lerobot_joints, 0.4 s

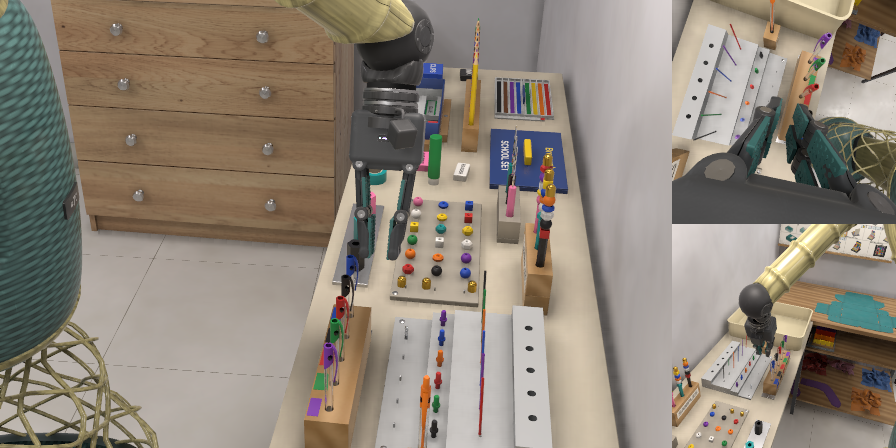R joints 152 17 29 115 -51 -73 149, 621 -190 177, -5 -42 -90, -99 12 0, 18. Torso joints 462. Camera 598 -1085 744, -3 85 -52, 100 3 0
{"j1.pos": 151.9, "j2.pos": 16.7, "j3.pos": 29.4, "j4.pos": 115.3, "j5.pos": -51.3, "j6.pos": -72.6, "j7.pos": 149.1, "grip.pos": 16, "t1.pos": 462.3}

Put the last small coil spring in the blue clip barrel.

{"j1.pos": 144.1, "j2.pos": 12.8, "j3.pos": 29.0, "j4.pos": 112.2, "j5.pos": -53.8, "j6.pos": -67.5, "j7.pos": 152.3, "grip.pos": 16, "t1.pos": 462.7}
